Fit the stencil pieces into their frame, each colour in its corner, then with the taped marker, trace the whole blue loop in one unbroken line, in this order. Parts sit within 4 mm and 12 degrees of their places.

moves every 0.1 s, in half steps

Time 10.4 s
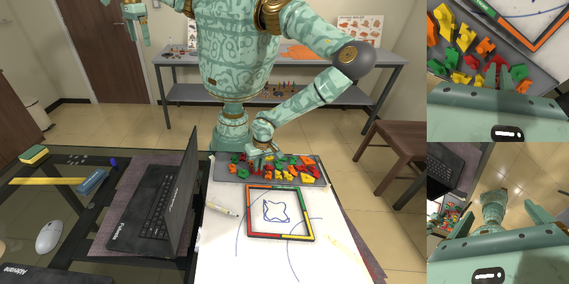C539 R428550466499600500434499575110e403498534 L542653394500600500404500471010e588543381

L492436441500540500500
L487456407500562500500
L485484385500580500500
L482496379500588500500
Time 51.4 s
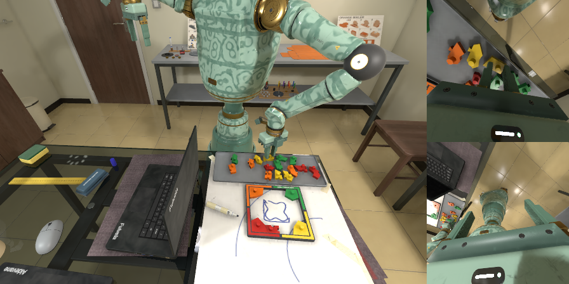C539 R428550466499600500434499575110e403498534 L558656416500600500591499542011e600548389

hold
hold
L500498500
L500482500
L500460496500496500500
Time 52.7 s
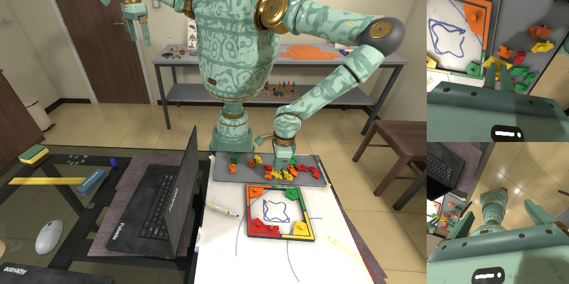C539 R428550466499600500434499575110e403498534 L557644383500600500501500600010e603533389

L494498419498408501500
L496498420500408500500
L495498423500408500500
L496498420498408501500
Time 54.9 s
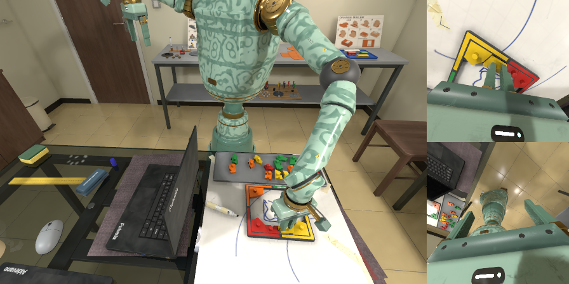C539 R428550466499600500434499575110e403498534 L554655333500600500404500473010e582554382

L500504500
L501504502
L499506503
hold
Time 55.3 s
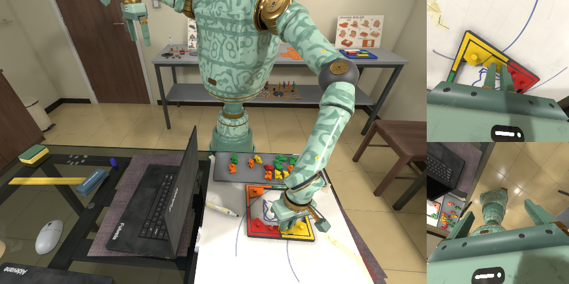C539 R428550466499600500434499575110e403498534 L554656333500600500404500472010e582555382

hold
hold
hold
L502502499500502500500
L501506497500506500500
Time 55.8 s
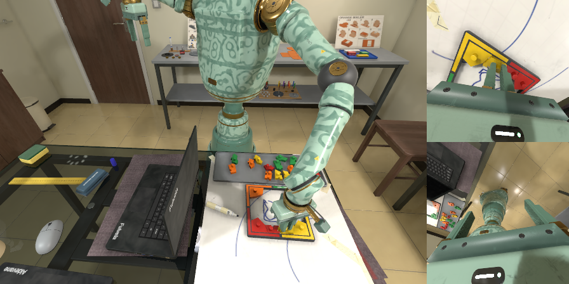C539 R428550466499600500434499575110e403498534 L554656333500600500404500473010e581555382

L499508498
L500506500
L501504502
L501504502
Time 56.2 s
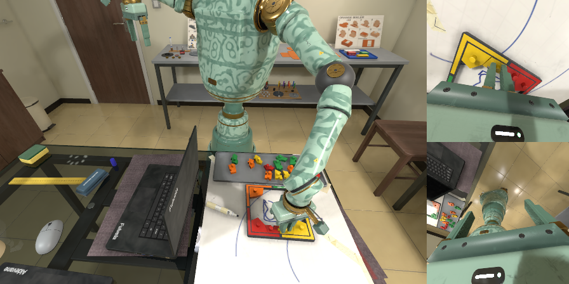C539 R428550466499600500434499575110e403498534 L554658333500600500403500475010e580557382

L500504500
hold
hold
L500500500500500500510
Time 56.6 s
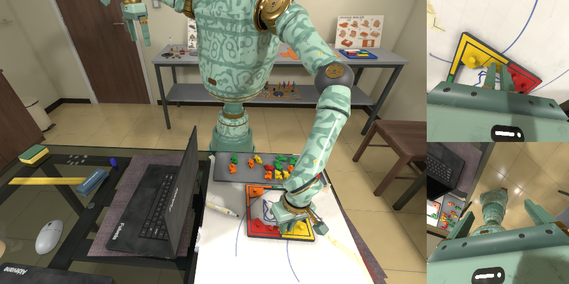C539 R428550466499600500434499575110e403498534 L554658333500600500403500475010e580557382

L500500500500500500508
hold
hold
L501496502
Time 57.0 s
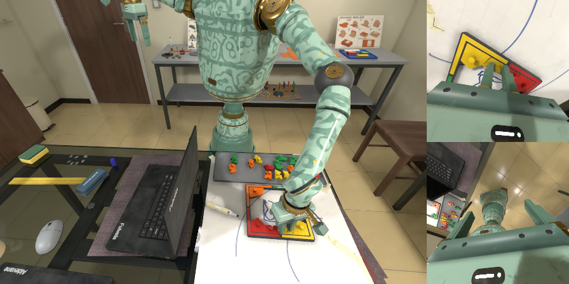C539 R428550466499600500434499575110e403498534 L554658333500600500403500475018e580557382

L501480502
L503460508500500500505
L508442535500496500500
L515440570500490500500
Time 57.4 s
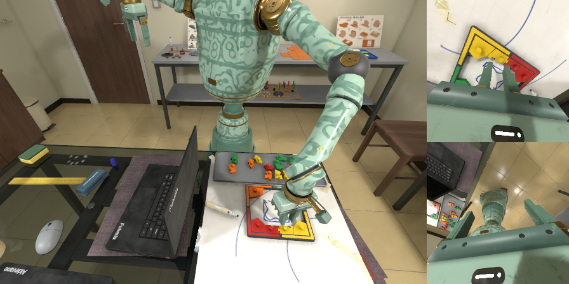C539 R428550466500600500434499575110e403498534 L555649337500600499404500473023e587550382

L521460602500486500500
L525486624501484502500
L526500630503484501500
L526502630503484501500
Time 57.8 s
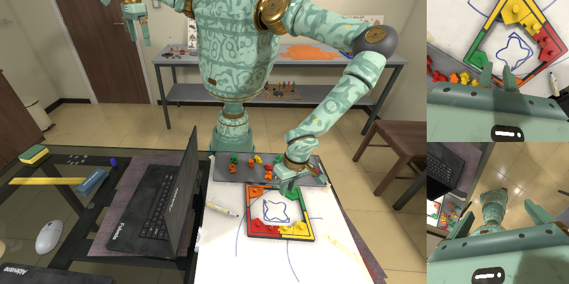C539 R428550466500600500434499575110e403498534 L560645363500600499407500462023e600537387

L524504626503484501500
L524510619503486501500
L517520581
L507526542
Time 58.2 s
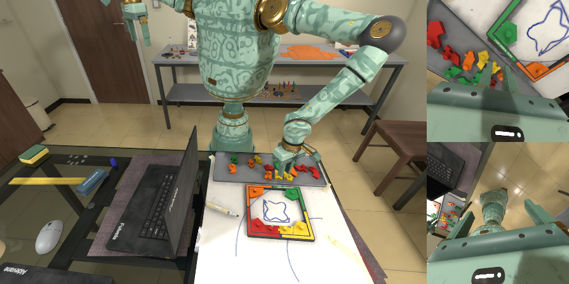C539 R428550467499600500434499575110e403498534 L564648383500600500411500455023e604533389

L502520515500498500500
L501510506
hold
L501500502
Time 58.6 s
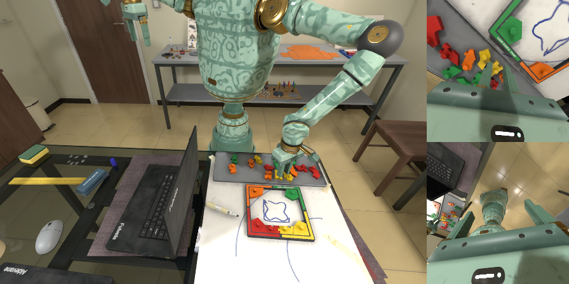C539 R428550466499600500434499575110e403498534 L564650385500600500411500454023e603535389

hold
hold
L500500500
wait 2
L492508514
L486518527
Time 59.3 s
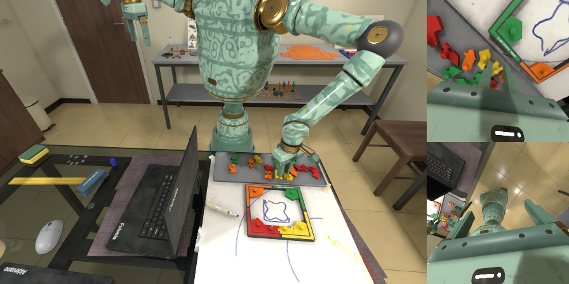C539 R428550466499600500434499575110e403498534 L564651385500600500411500454023e603535389

L487524525
L492524514
L497518507
L499512503500502500483
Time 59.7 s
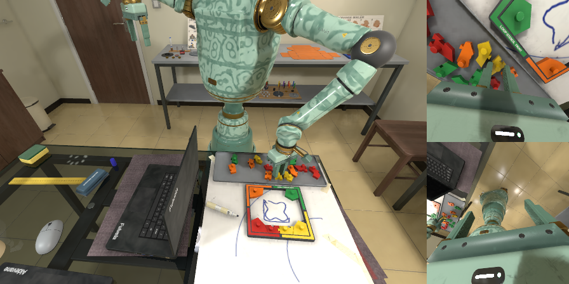C539 R428550466499600500434499575110e403498534 L562656389500600500411500454023e601540388

hold
L502502499500500500500
hold
L502498499
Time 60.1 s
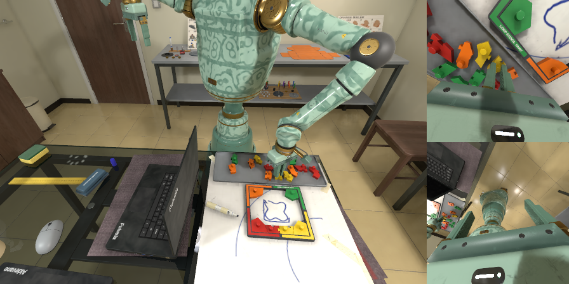C539 R428550466499600500434499575110e403498534 L562657389500600500411500455010e601541388

L502482499
L501460497500504500500
L502444487500528500500
L506442475500554500500
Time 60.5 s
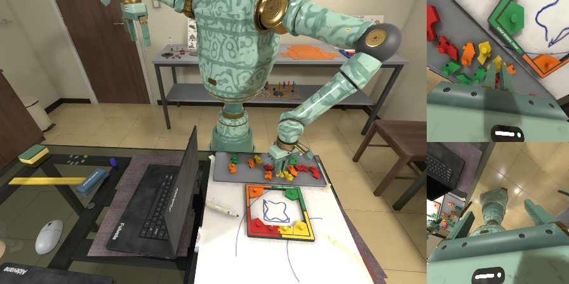C539 R428550466499600500434499575110e403498534 L562649388500600500407500462010e603535389

L507458463502576499500
L508480453502588499500
L510494452500592500500
L509498454500592500500
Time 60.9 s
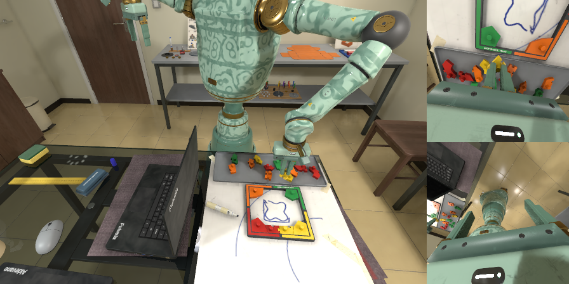C539 R428550466499600500434499575110e403498534 L564644379500600500402500522010e605530389

L510498456499594498500
L508498460499594498500
L508500460498594501500
L507500458500594500500
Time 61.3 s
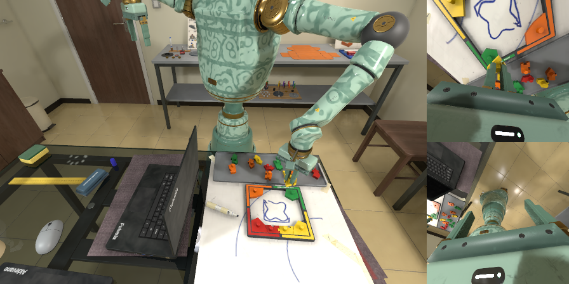C539 R428550466499600500434499575110e403498534 L566644370500600500439500579010e604531389

L510498459499594498500
L510498459497594499500
L509498457498592501500
L509500457499594498500
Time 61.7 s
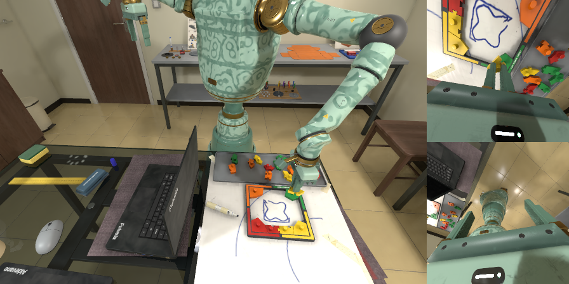C539 R428550466499600500434499575110e403498534 L568644361500600500504500600010e603532388

L509500454499594498500
L508504453499594498500
L508518453500592500500
L509534457500586500500e474536488
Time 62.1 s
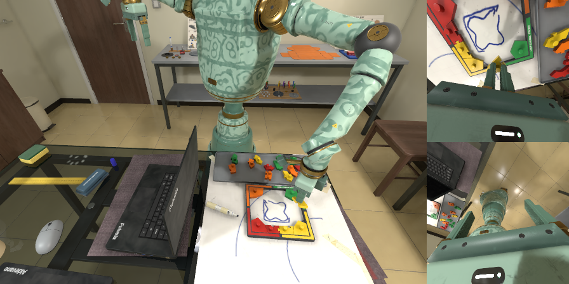C539 R428550466499600500434499575110e403498535 L569646351500600501567499575010e601537387

L506542475497554499500
L501538490
L503526501
L501512502500500500500
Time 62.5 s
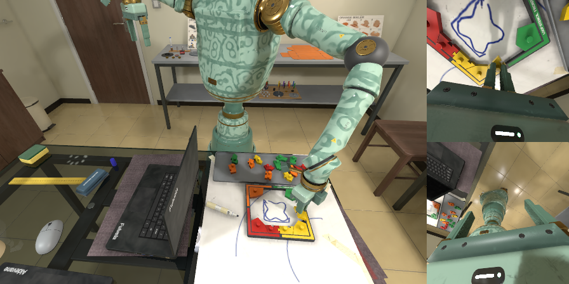C539 R428550466499600500434499575110e403498534 L570654347500600500582500557010e596543386

hold
L500500500
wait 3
L500500500
L502502499
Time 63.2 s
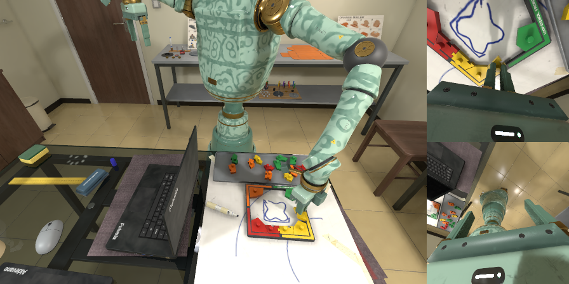C539 R428550466499600500434499575110e403498534 L570654347500600500582500557010e596544386

L502506499
L500510500
L501510497
L504508495
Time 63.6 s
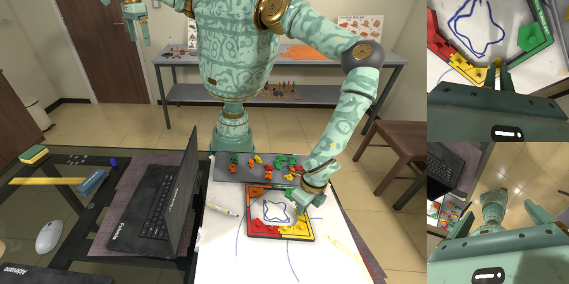C539 R428550466499600500434499575110e403498534 L570656347500600500582500557010e595545385

L502506496
L501504497
L500504500
L500504500
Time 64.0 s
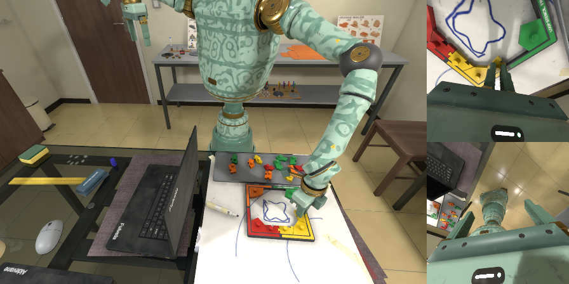C539 R428550466499600500434499575110e403498534 L571657346500600500582500557010e594546385

hold
hold
L500500500
hold
L500500500500500500510
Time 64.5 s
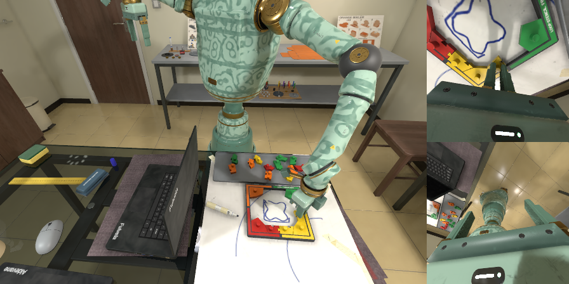C539 R428550466499600500434499575110e403498534 L571658346500600500582500557011e594547385

L500500500500500500508
hold
hold
L501496502
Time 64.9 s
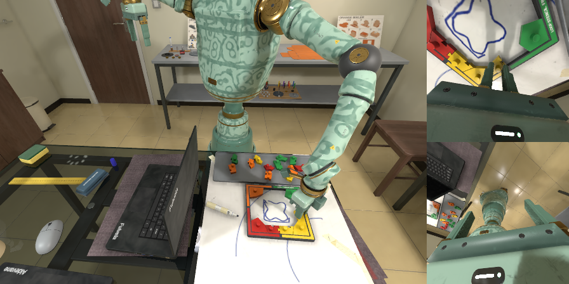C539 R428550466499600500434499575110e403498534 L571658346500600500582500557018e594547385

L501482502
L501464506500502500505
L507444526500518500500
L515438554500540500500
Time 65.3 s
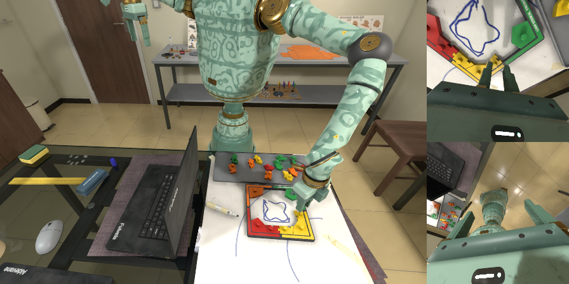C539 R428550466499600500434499575110e403498534 L572649350500600499587500549023e598540386

L522456585500558500500
L529484607502572499500
L529498616502580499500
L530502618503584501500
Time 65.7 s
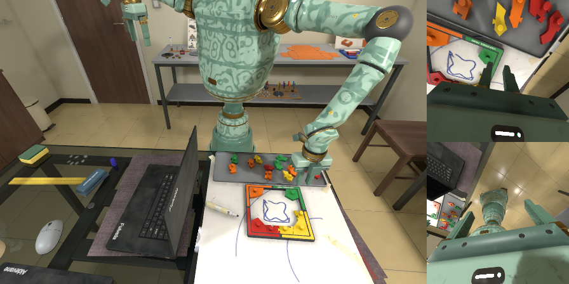C539 R428550466499600500434499575110e403498534 L577645372501600499600499497023e606528390

L530502618503588501500
L529500616500588500500
L529500616500582500500
L529502619502580499500
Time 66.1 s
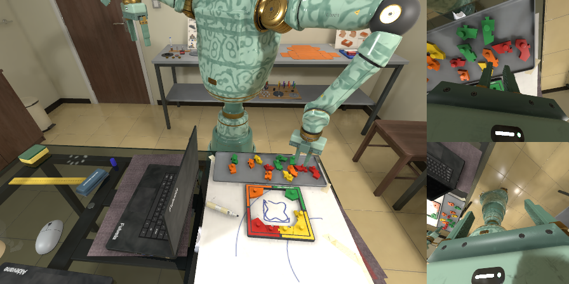C539 R428550466499600500434499575110e403498534 L583645397500600500579500439023e608523393

L529506611502568499500
L524512600500556500500
L515518566500534500500
L507524531
